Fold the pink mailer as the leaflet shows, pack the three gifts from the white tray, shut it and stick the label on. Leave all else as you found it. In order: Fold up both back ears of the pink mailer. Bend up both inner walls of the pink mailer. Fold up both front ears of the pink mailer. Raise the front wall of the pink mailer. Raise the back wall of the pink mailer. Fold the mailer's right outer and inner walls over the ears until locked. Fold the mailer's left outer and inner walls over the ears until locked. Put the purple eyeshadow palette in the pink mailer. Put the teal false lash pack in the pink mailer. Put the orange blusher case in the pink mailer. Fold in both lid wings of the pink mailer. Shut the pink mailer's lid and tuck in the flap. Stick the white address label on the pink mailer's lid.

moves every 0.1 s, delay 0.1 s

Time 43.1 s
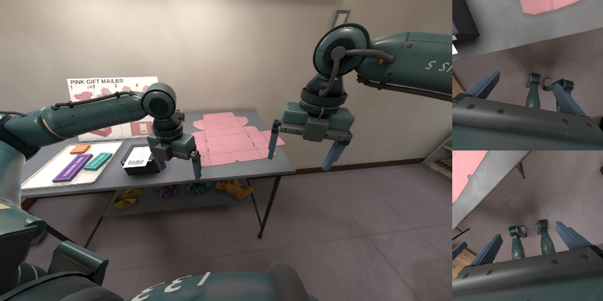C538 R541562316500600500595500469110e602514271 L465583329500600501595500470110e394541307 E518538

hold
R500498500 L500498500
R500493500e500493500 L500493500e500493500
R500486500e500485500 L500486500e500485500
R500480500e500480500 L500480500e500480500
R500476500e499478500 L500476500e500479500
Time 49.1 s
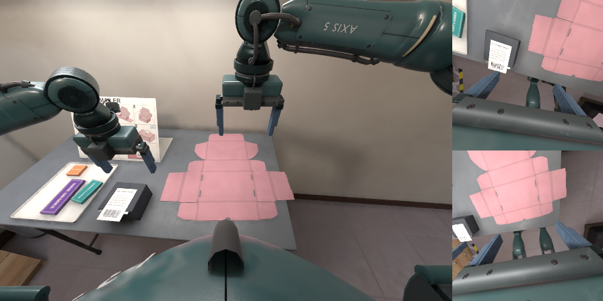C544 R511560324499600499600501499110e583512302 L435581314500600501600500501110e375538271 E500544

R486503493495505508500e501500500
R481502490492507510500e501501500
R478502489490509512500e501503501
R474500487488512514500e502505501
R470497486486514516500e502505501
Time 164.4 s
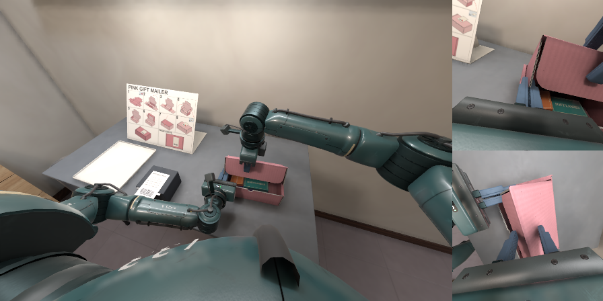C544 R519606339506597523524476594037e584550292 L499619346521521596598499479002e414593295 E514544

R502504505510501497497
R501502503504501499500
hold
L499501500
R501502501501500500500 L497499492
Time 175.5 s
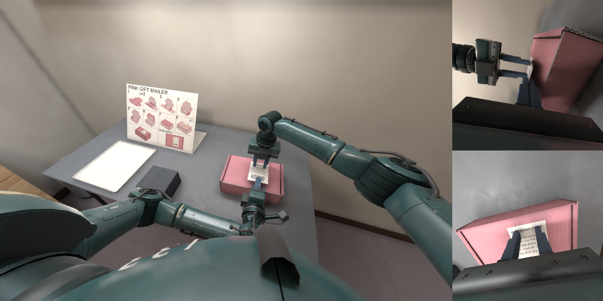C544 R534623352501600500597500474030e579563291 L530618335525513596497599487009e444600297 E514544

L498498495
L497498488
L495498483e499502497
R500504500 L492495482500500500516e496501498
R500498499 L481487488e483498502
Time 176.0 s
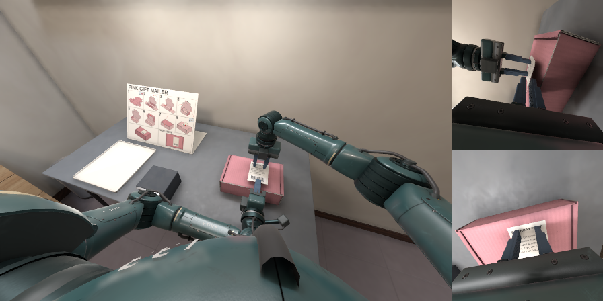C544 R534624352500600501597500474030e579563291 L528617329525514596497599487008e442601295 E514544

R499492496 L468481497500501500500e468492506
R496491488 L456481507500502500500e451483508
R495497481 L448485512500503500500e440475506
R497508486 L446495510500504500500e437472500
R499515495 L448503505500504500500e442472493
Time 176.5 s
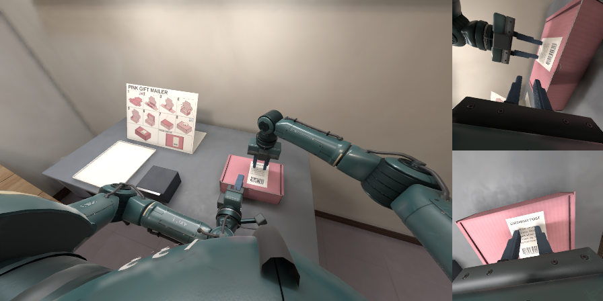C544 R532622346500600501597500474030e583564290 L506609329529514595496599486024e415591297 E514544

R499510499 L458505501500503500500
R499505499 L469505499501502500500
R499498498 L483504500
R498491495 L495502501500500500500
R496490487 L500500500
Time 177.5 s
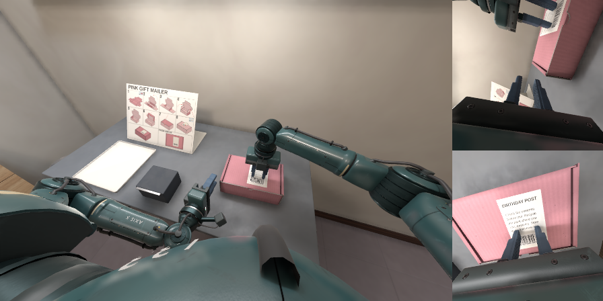C544 R530624339500600501597500474030e586566287 L489611330533514593495599487024e400583293 E514544

R500497499
R499490496
R496490487e508495498
R494498479
R496508484
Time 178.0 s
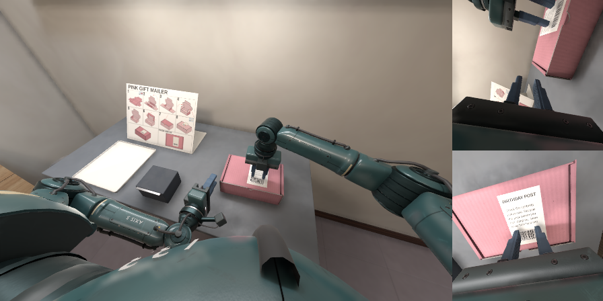C544 R529621335501600501597500474030e589565287 L489611330533514593495599487024e400583293 E514544

R498514494
R499510499
R500504500
hold
hold
hold
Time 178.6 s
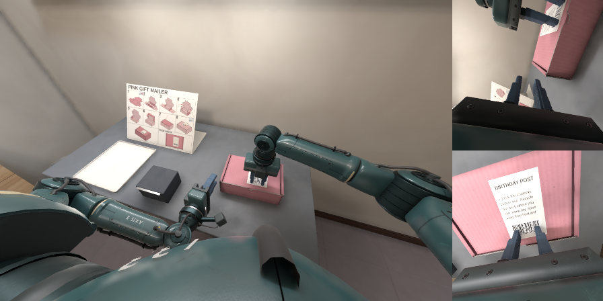C544 R529624332501600501597500474030e589567286 L489611330533514593495599487024e400583293 E514544

hold
L500500501
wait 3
R500496500 L500500501500500500536
R501486499
R507472498
R516464495500500501530
R531470490
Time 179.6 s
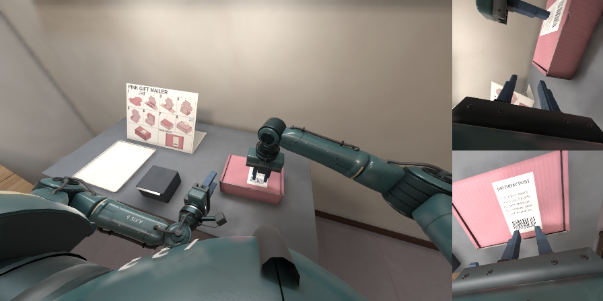C544 R532613330500600500597500474033e593563285 L489611330533514593495599487052e400583293 E514544

R544482485e538488479
R551493481
R553499480
R552502481
R549502482
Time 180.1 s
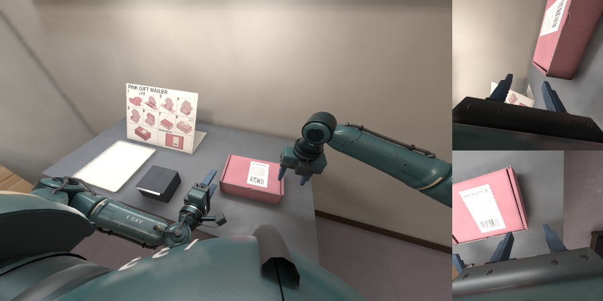C544 R559609321499600501597501474060e615559269 L489611330533514593495599487060e400583293 E514544

R539502486500500499500
R528501489
R515501494
hold
hold
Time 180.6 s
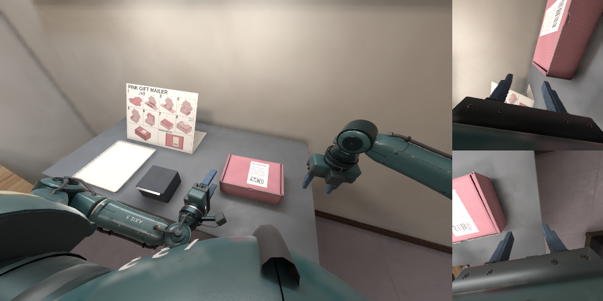C544 R572609316500600501597500474060e622558259 L489611330533514593495599487060e400583293 E514544

hold
hold
hold
hold
hold
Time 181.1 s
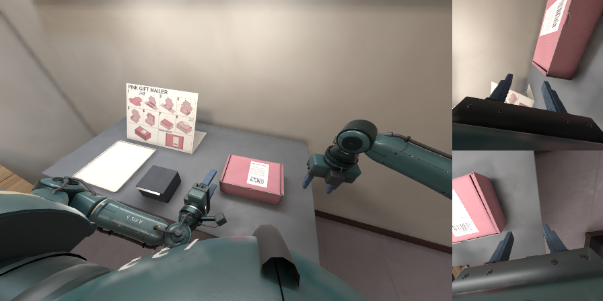C544 R572609316500600500597500474060e622558259 L489611330533514593495599487060e400583293 E514544

hold
hold
hold
hold
hold
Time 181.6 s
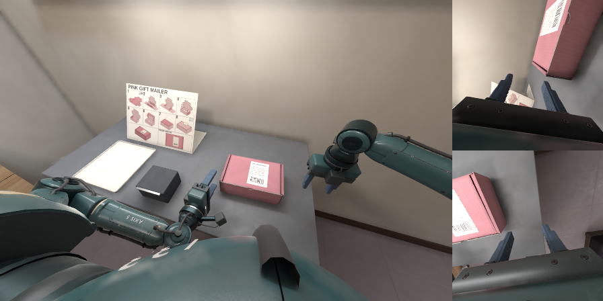C544 R572609316500600500597500474060e622558259 L489611330533514593495599487060e400583293 E514544

done
